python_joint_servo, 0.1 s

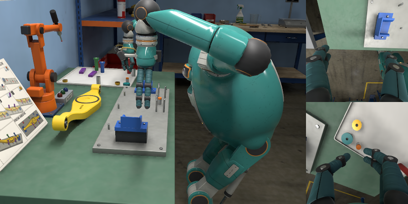R joints 98 93 -74 101 100 -84 84, 491 -397 894, -1 0 -100, 60 -80 0, 31, tips 0 -25 145, 12 24 146, -12 23 146. L joints 129 129 -82 121 -68 106 -68, 300 466 1035, -1 -1 -100, 0 -100 1, 126, tips 0 75 145, 12 -74 147, -12 -74 147. Torso joints 399. Base. Camera 213 1334 1330, 7 -94 -34, -100 -8 3
right.servo_j([1.712, 1.626, -1.293, 1.754, 1.747, -1.464, 1.461])
right.gripper.move(0.031)
right.move_thumb(0.000, -0.025, 0.145)
right.move_index(0.012, 0.024, 0.146)
right.move_middle(-0.012, 0.023, 0.146)
left.servo_j([2.245, 2.256, -1.438, 2.105, -1.178, 1.858, -1.194])
left.gripper.move(0.126)
left.move_thumb(0.000, 0.075, 0.145)
left.move_index(0.012, -0.074, 0.147)
left.move_middle(-0.012, -0.074, 0.147)
torso.move(0.399)
base.move(0.000, 0.000, 0.000)

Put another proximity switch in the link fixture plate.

right.servo_j([1.664, 1.602, -1.306, 1.747, 1.718, -1.408, 1.463])
right.move_thumb(0.000, -0.024, 0.145)
